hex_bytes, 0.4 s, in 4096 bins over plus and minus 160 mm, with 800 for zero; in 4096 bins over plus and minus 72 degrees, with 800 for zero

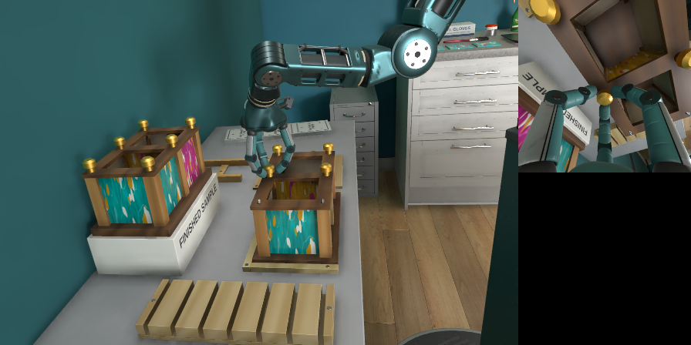R -20 369 859, 0 100 0, 35 0 -94, 27, tips 0 -23 152, 18 10 152, -19 11 152. Base. Camera 525, -4 40 91, 99 11 0

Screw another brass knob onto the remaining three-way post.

80280080880280A2A5DAC8008317FC7DC7EF80E82C7EC801800800800
